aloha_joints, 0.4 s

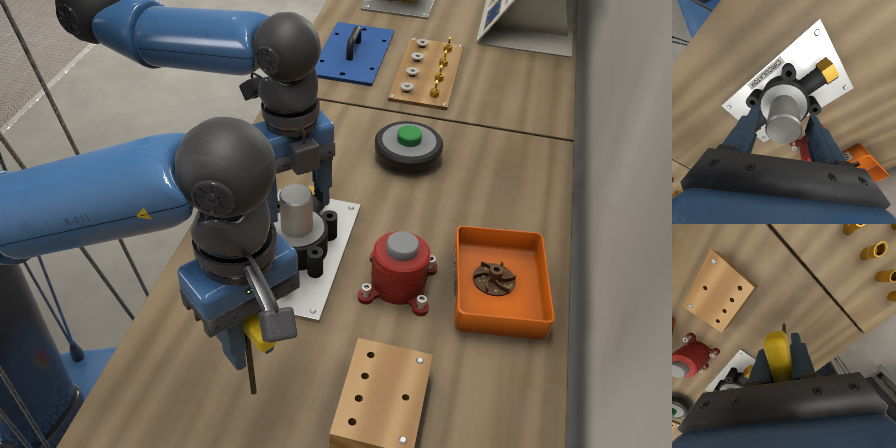R joints -12 10 103 0 -113 -137, 476 -129 159, 0 0 -100, -52 -86 0, 22. L joints -12 -4 108 1 -101 -30, 408 141 98, 4 -3 -100, 67 74 0, 64. Torso joints 831. Base. Camera 692 -474 711, -25 67 -70, 93 36 2
[-0.207, -0.076, 1.890, 0.026, -1.770, -0.525, 0.68, -0.217, 0.168, 1.799, 0.000, -1.966, -2.383, 0.23, 0.831, 0.000, 0.000, 0.000]

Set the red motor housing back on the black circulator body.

[-0.207, -0.068, 1.952, 0.026, -1.839, -0.522, 0.68, -0.217, 0.169, 1.799, 0.000, -1.966, -2.383, 0.00, 0.831, 0.000, 0.000, 0.000]
